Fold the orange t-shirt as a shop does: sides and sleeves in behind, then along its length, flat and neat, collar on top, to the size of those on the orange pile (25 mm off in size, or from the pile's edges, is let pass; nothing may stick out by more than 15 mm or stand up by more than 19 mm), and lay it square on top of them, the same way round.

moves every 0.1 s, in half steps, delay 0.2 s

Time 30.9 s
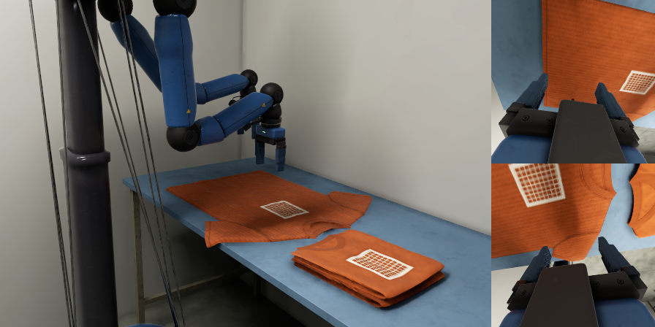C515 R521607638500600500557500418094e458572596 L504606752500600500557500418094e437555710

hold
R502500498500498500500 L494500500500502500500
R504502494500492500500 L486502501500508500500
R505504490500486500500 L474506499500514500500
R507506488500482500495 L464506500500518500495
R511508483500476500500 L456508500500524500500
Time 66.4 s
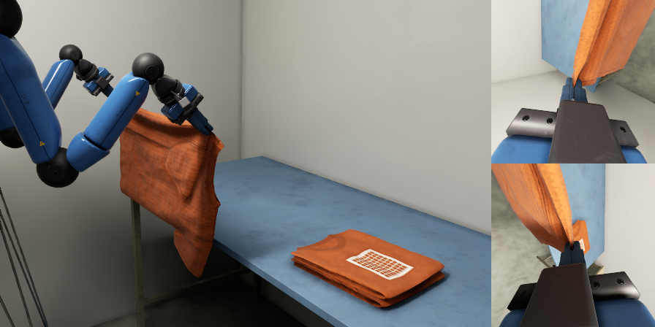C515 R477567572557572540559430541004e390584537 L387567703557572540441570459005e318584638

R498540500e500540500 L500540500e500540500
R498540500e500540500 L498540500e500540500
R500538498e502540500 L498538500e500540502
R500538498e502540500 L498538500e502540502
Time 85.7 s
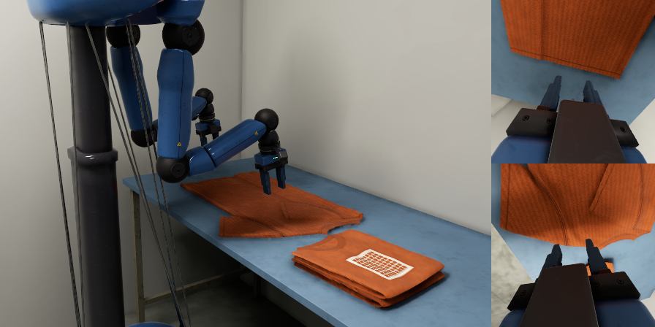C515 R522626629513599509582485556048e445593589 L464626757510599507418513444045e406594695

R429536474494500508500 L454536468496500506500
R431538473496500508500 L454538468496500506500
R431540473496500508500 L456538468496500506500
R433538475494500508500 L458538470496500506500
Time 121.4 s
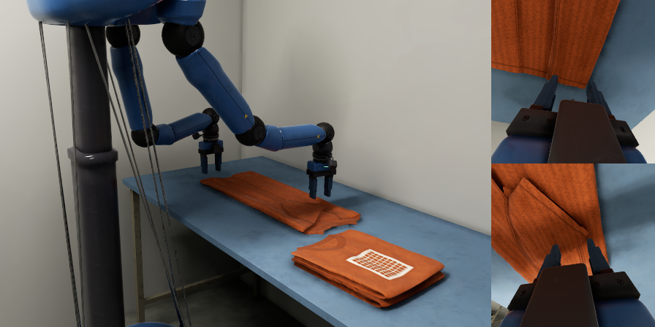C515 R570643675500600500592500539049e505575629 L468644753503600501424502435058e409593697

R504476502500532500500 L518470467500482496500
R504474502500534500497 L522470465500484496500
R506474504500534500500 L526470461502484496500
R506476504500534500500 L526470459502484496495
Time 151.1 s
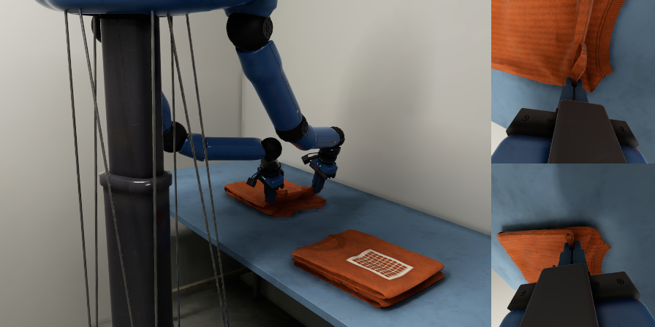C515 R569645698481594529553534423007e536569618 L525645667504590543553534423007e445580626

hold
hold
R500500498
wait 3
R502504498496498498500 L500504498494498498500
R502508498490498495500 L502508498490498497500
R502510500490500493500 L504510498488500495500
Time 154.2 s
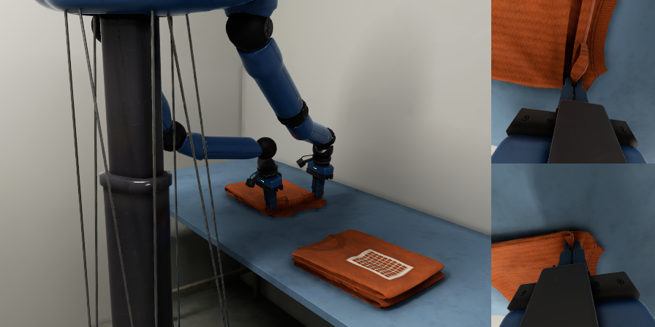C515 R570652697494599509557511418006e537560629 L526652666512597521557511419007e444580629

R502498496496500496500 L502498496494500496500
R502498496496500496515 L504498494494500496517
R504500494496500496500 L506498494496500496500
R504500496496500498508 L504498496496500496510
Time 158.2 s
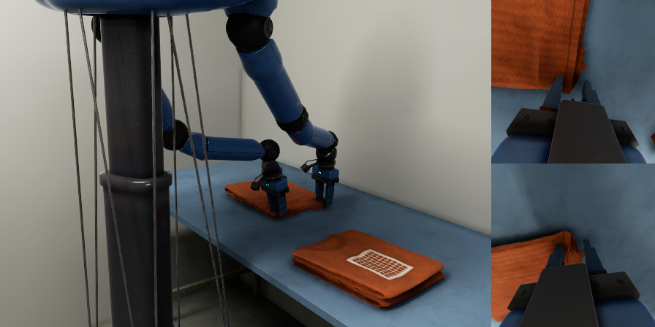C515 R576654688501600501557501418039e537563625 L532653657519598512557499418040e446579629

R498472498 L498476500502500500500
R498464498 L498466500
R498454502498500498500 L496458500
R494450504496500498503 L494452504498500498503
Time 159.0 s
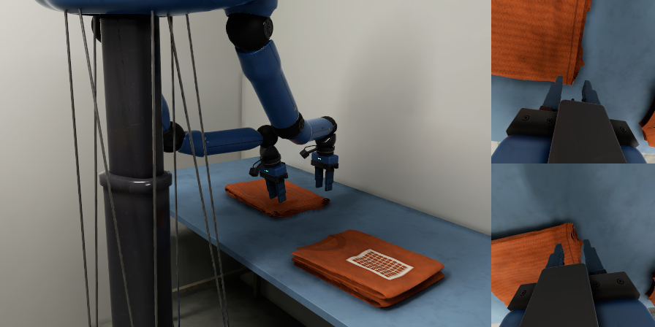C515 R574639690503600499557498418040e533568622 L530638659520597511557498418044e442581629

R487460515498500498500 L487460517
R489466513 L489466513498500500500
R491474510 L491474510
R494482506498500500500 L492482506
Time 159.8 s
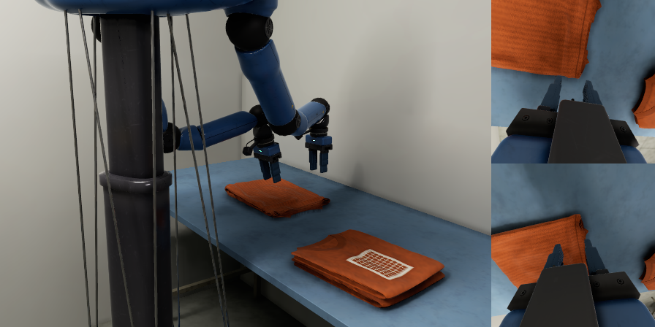C515 R570626694504600496557495418043e531566625 L526626664521597509557495418044e440582630

B501502500
R500500500 B506510500
B512520500
L496500506498500498500 B517530500
B522539500
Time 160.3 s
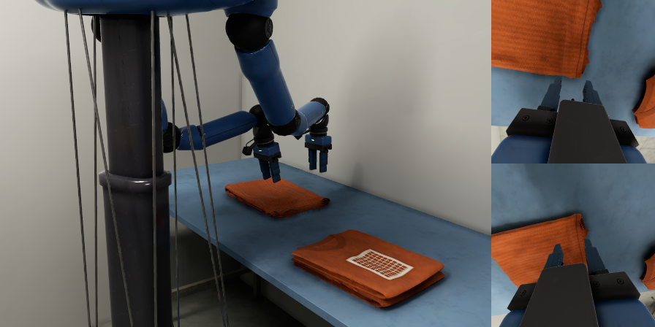C515 R569625696504600497557495418043e528566629 L525625665521597510557496418044e437582634

B526547501
B529551501
B531553500
B531553500
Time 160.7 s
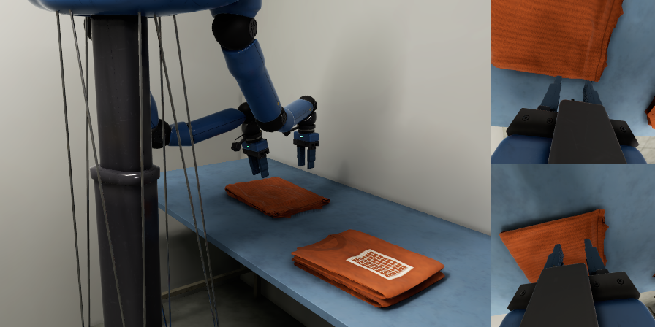C515 R556626715504600497557495418043e515566648 L512626684521597509557495418044e424582653

B529551500
B527547500
B524542500
B520535500
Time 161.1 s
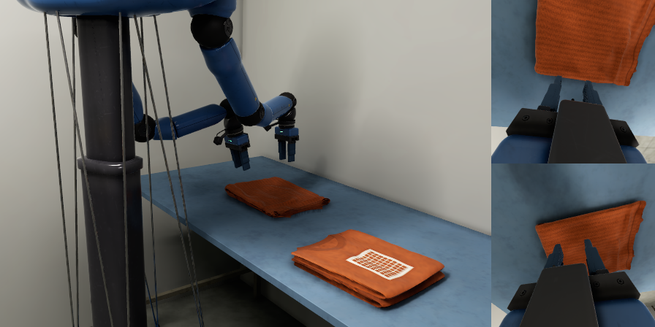C515 R540626737504600496557495418043e500566670 L496626706522597508557494418044e408582675

B515526500
B509516500
B503506500
hold
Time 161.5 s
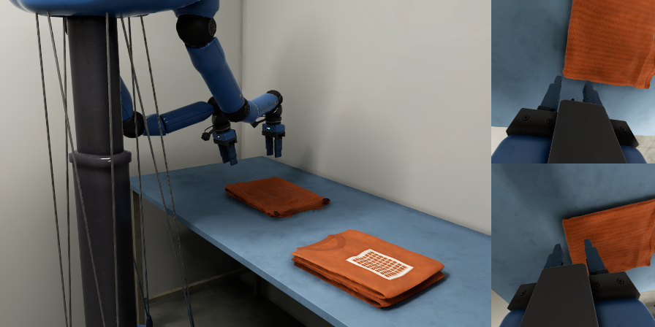C515 R530626751505600496557494418043e492566682 L486626720522597508557494418044e400582687

hold
hold
hold
hold
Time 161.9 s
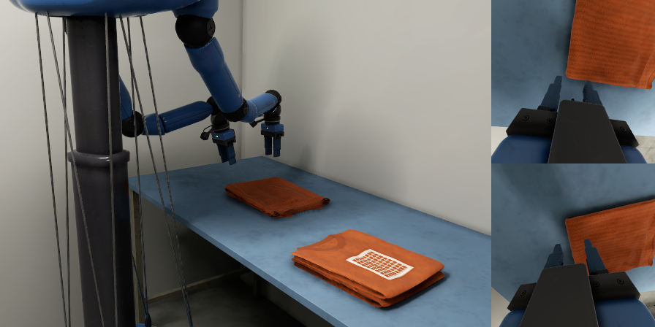C515 R531626750504600497557495418043e492566682 L487625719521597509557495418044e400582687

hold
hold
hold
hold
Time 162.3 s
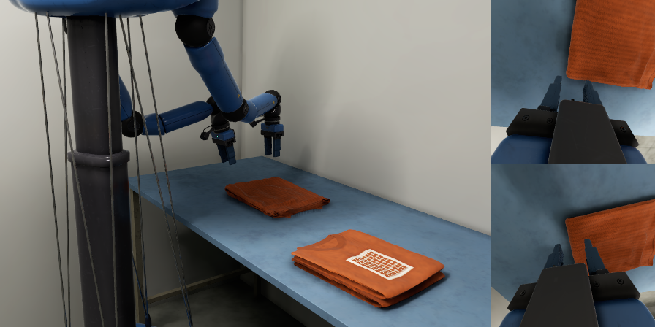C515 R530626751504600496557495418043e492566682 L486626721522597508557494418044e400582687

R500504500 L500504498
R498516500e500516500 L498516500e500516500
R498530500e500534500 L498532502e500534500
R500544500e500542500 L500544502e500542500
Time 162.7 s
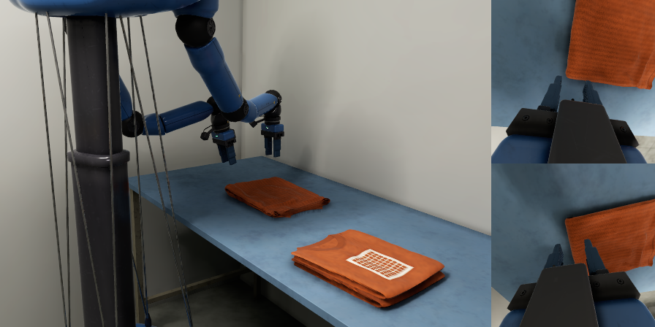C515 R531626751504600497557495418043e492567682 L487626720522597509557495418044e400583687

R502548502e500540500 L502548500e500542500
R502546500e500540500 L502544500e500542500
R500544498e500542500 L500542498e500542500
R498538500e500542500 L498540500e500542500
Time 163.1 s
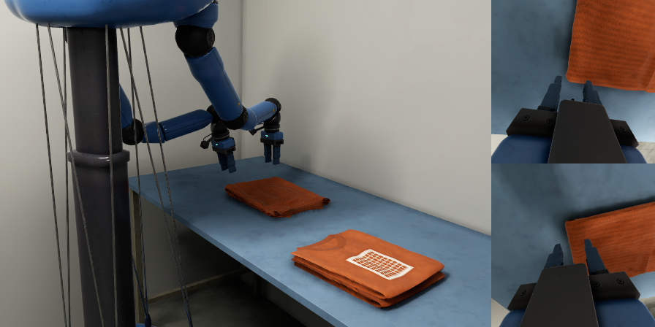C515 R531637751504600496557495418043e492576682 L487637720521597508557495418044e400592687

R498538500e500542500 L498540500e500542500
R500534500e500542500 L500534500e500540500
R500522500e500536500 L500522500e502534500
R500508500
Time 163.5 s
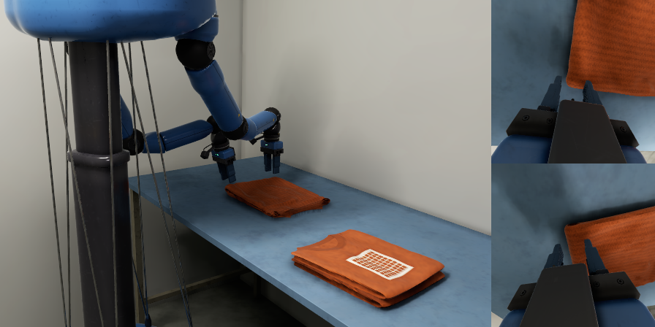C515 R531646751504600496557495418043e492586682 L486646720521597509557495418044e400602687

hold
hold
hold
hold
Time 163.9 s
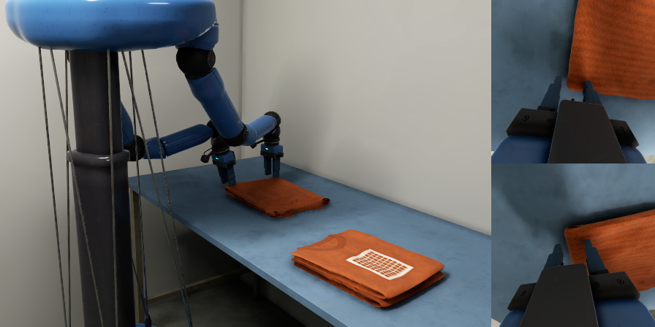C515 R531648751504600496557495418043e492588682 L487647720522597509557495418044e400604687

R502500500498500498500 L502500500498500500500
R502500500496500498503 L504502502494500500503
R502502502494500496500 L506502504490502501500
R504502504492500494500 L506504504488502503500
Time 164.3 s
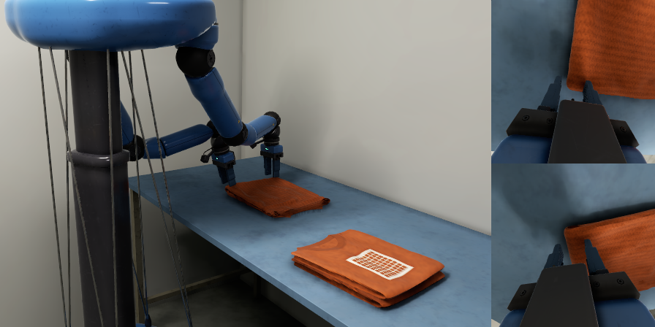C515 R531648751505600495557493418043e492587683 L487647720522597507557494418044e401603687

R504504504490500495500 L506504504484502503500
R504508502488502495500 L506506504482502503500
R504510502490502493500 L504510502484502501500
R502510500492500494500 L502512500486502501500
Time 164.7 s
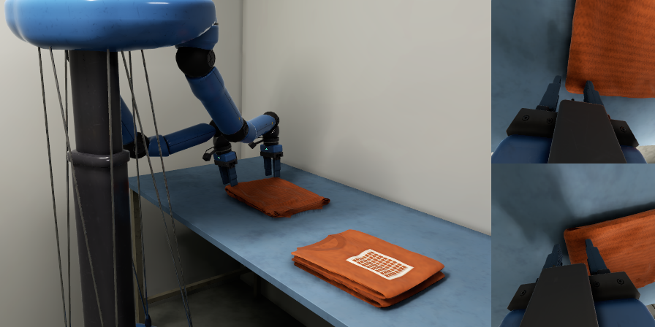C515 R532649752509599488556486419046e492583687 L488649721520598497556486418047e405601691

R500514498 L500516498
R500518498498500498500 L500518498498500500500
R500520496 L500518498
R500516500 L502514500
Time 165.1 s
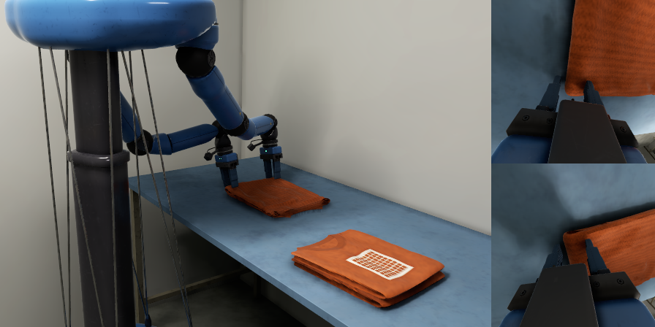C515 R532652752512598483555479419046e492580690 L489652721519597488555480419047e406600693

R502512500 L500512500
R502508500 L500508498
L500504498
hold
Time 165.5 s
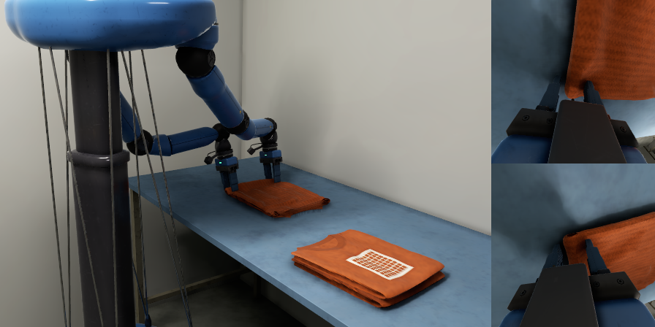C515 R532655751512598483555479419046e493579691 L489655721519597488555479419047e406600693

hold
R500502500
R500504500 L500504500
R500504500
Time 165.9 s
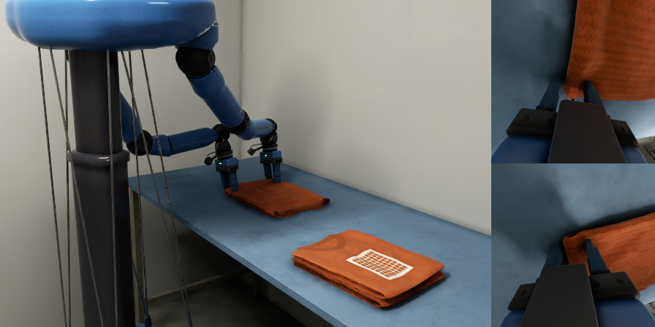C515 R532656751512598483555479419046e493578691 L489655721519597488555479419047e406600693

R500506498 L502504500
R500506498
R500506498 L500502498
R500506498500500500493 L500502500500500500493
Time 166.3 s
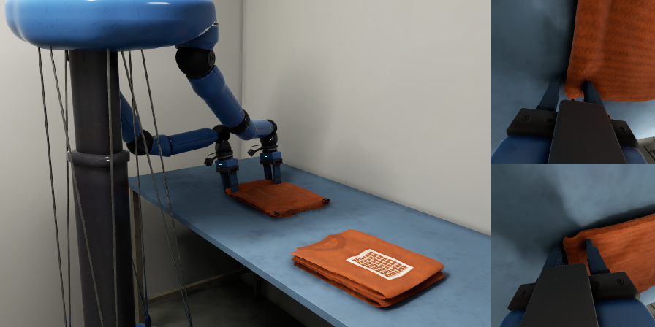C515 R532656751512598483555479419046e493578691 L489656721519597488555479419047e406600693

hold
hold
hold
L500502500
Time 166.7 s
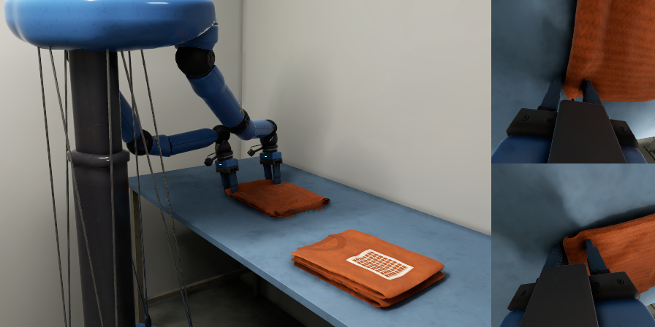C515 R532656751512598483555479419044e493578691 L489656721519597488555479419040e406600693

L500504500
R500504498500500500491 L502506500500500500492
R502506498
hold
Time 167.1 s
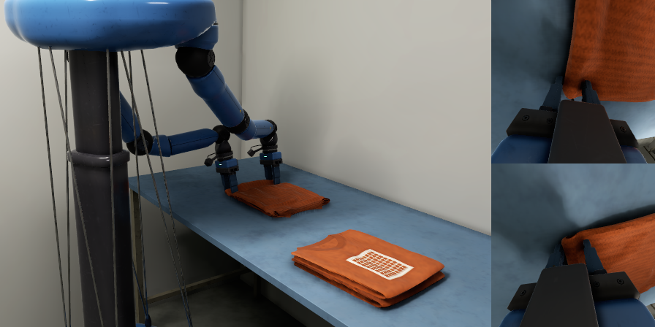C515 R532657751512598483555479419031e493578691 L489656721519597488555479419032e406600693

R500506500
L500506500
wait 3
R500508498500500502492 L502508500500500500490
L502506500500500500490
R500506500 L502506500500500500490
hold
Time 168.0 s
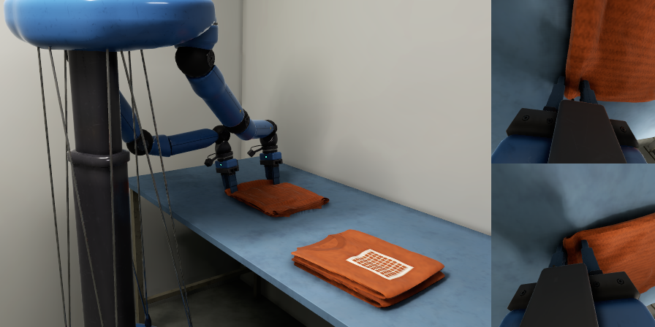C515 R532657751512598483555479419031e493578691 L489656721519597488555479419032e406600693

R500508498
hold
R500508500500500500490 L498508502500500502492
hold
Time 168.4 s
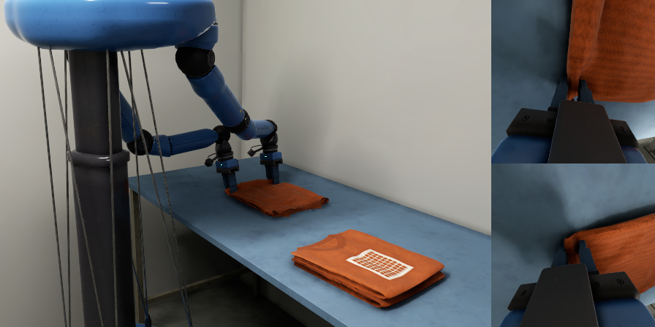C515 R533656751512598483555479419025e493578691 L489656720520597488555479419023e406600693

hold
hold
R498508500 L500508500
R498508500500500502496
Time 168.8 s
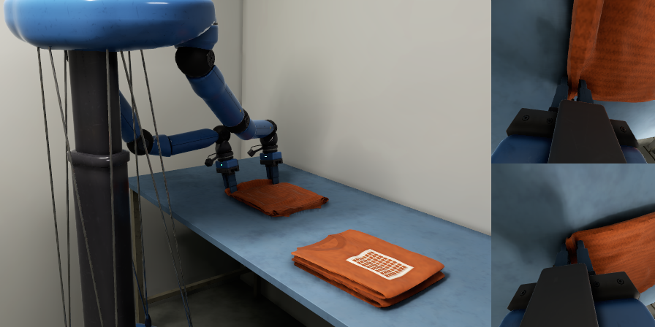C515 R533656751513598483555479419018e493578691 L489656721519597488555479419018e406600693

R500508500500498502490 L500508500500500500491
hold
R500510500500500502497 L498510500
hold
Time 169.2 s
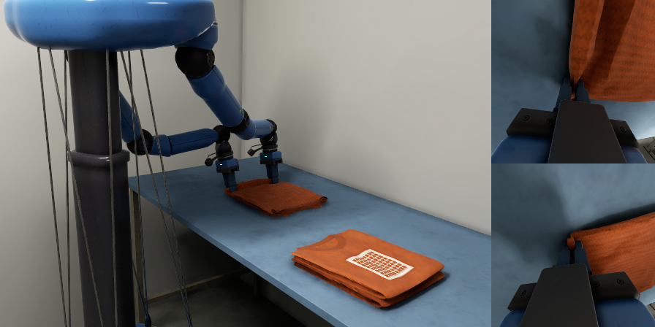C515 R532656751513598483556479420011e493578691 L489656721520597488555479419012e406600693

R500510500500500502494 L500508500500500502494
R500510500500500502494
R500508500500500502494 L498512500500500502495
L498510500500500502495
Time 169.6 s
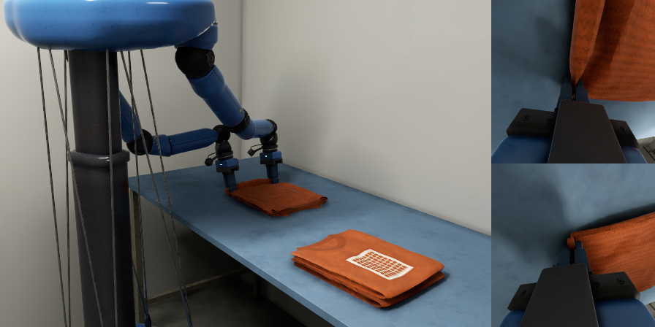C515 R532656751512598482556479420012e493578692 L489656721520597488555479419010e406600693

R500510500502500500495 L498510500500500502495
R500510500502500500495 L498510500
R500508500500500502495
L498510500
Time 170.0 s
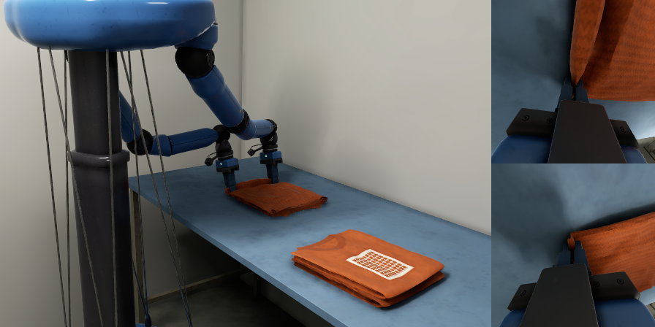C515 R532656751513598483555479419010e493579691 L489656721520597488555479419009e406600693

hold
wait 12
R500506502 L498506500
R500496502e500486500 L498496500e498486500
R500480500e500472500 L498482502e498470500
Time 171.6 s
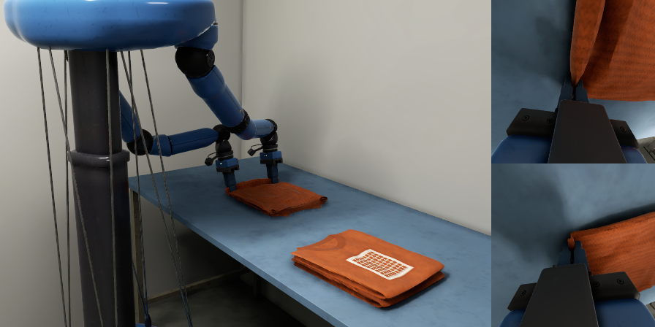C515 R532656751512598483555479419009e493578691 L489655721520597488555479419008e406600693

R500466500e500462498 L498468502e500460500
R500454500e498462498 L498454500e500458500
R498448500e498462498 L498448498e500458500
R498450498e498462498 L498452498e500460500
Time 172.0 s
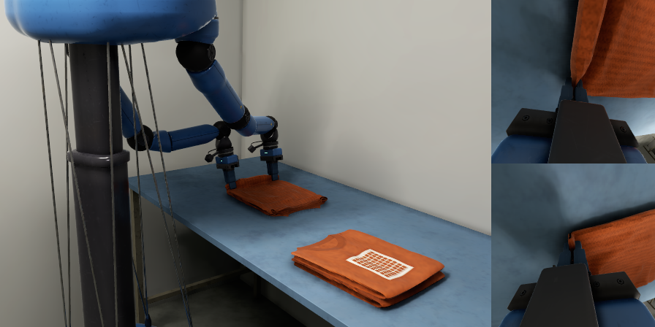C515 R533650751511598483556479420008e493571691 L489650721519598488555480419008e406592693

R500456498e500460500 L500458498e500460500
R502460500e500458500 L500460500e500460500
R500462502e500458502 L500460500e500460500
R500464500e500458502 L500464500e500460500
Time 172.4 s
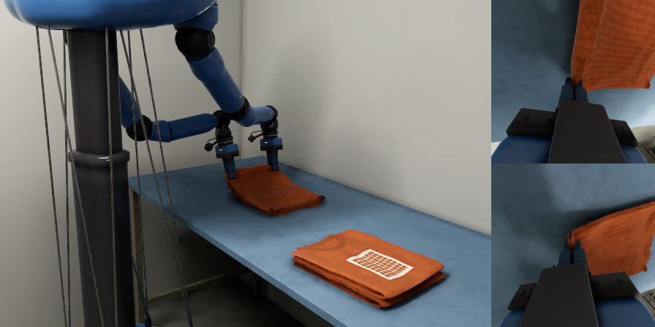C515 R532639751511598483556479419008e493562690 L489639721519598488555480419008e406583693

R500460500e500460500 L500460500e500460500
R500460500e500460500 L500462500e500460500
R498460498e500460500 L500462500e500460500
R500458500e498460500 L498458498e498460500
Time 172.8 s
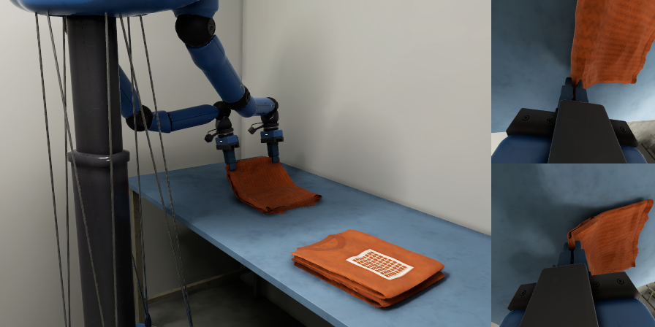C515 R533631751512598483556479419008e493553691 L489630721519598488555480419008e406574693

R500460500e500460500 L500458500e498460500
R500462500e500460500 L500462500e500460500
R500468500e500458502 L500468500e500460500
R500478500e502460504 L498480498e498466500
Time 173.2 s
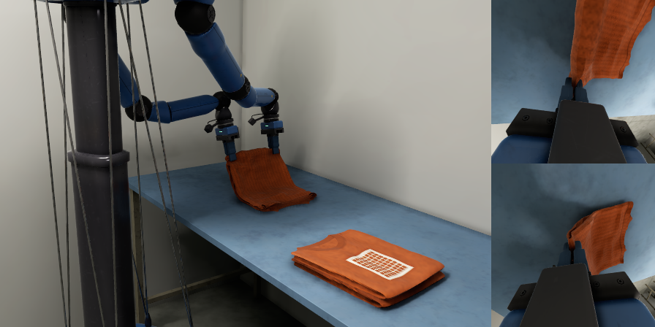C515 R532622751512598483556479419008e493545691 L489621721519598488555480419008e406565693

Re500478502 L498492498e498482500
L500498500e500496500
hold
hold
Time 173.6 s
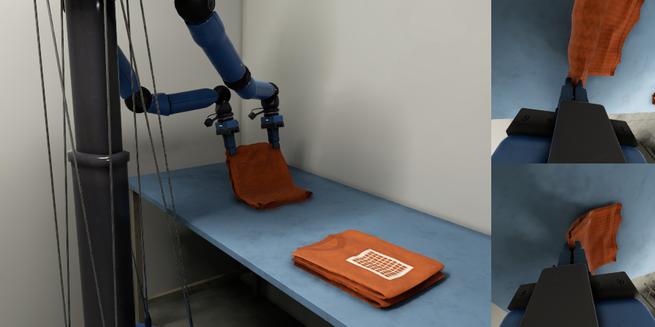C515 R532618751511598483556479420008e493539691 L489618721519598488555480419008e406561693

hold
hold
hold
hold
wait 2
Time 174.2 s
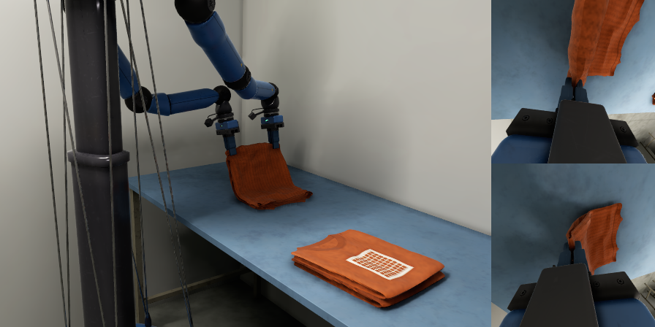C515 R532618751511598483556479419008e493539691 L489618721519598488555480419008e406561693

R498492500502500500500 L498492500502500500500
R498482502506500502500 L496482502506500500500
R496474502508500504500 L496474504510500501500
R494466504510500503500 L494468504512500501500
R494460506514502503500 L494460506516502501500
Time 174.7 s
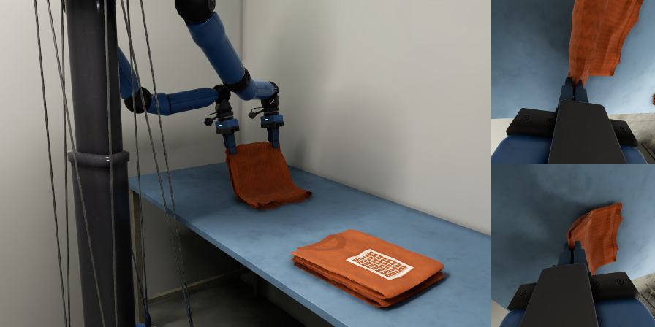C515 R532616752511598486556482419008e492543688 L489616721519598491555482419008e406561692

R494456508516502505500 L492454508518502503500
R492452508516500507500 L492452508518500503500
R492450508516500507500 L494452508520500503500
R494452508518500507500 L494452508520502503500
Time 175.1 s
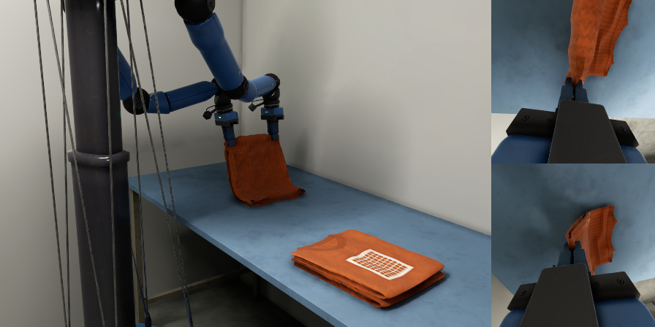C515 R531607753507600497556494417008e491548683 L488606723517598503555493417008e405562690

R494452508518500507500 L492452508520502503500
R494452508516502505500 L492452508520500503500
R494450508516502505500 L494450508520500503500
R494452508518500507500 L494450508520502503500
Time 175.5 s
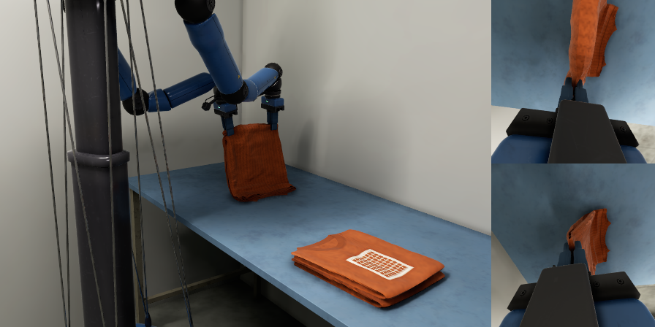C515 R530596755502599510556508417008e491551679 L486596725515597518554507416008e405562688

R494452508518500507500 L492450508520502503500
R493450510516500507500 L492450508520502503500
R493450510516500507500 L494450508520502503500
R494450508518502507500 L494450508520500503500
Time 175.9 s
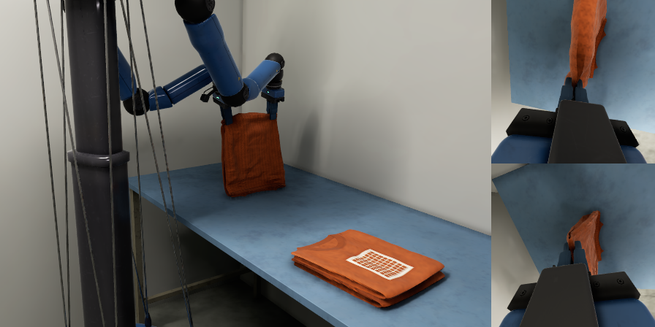C515 R528585757497597523555521419008e492552677 L485585727514593533553521418008e407562686

R494450508518502505500 L492450506520500503500
R494450508518500505500 L492450508520500503500
R494452508516500507500 L494450508518502503500
R494456506514502507500 L494456506516502503500
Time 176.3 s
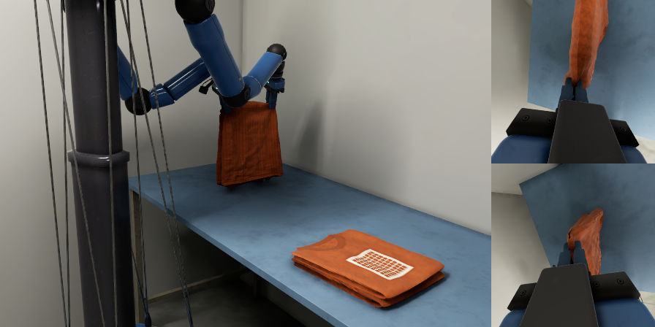C515 R527574759493593536553534422008e493553676 L483574729512588546552534422007e409561684

R496462506512502505500 L494464506516500501500
R496472506510500503500 L496472504512500501500
R496480504508500502500 L496480502508500502500
L498488500
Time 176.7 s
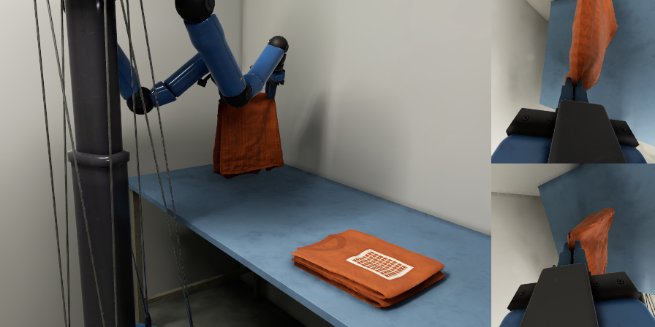C515 R526565761489588545550544426008e495552675 L482565731511582556551544426007e410560683

R500496500
hold
hold
hold
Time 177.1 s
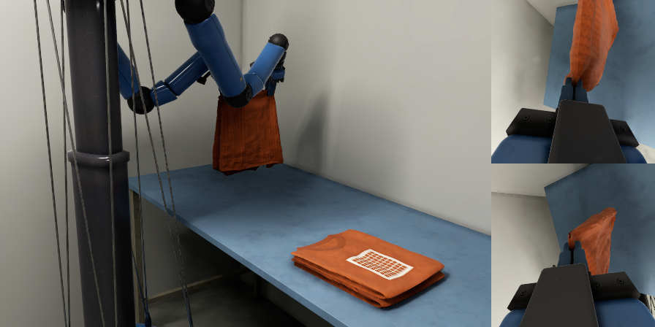C515 R526563761489587548550546427008e495552675 L482563731511581558550546427007e411560683

hold
R498500500 L498498500
hold
hold
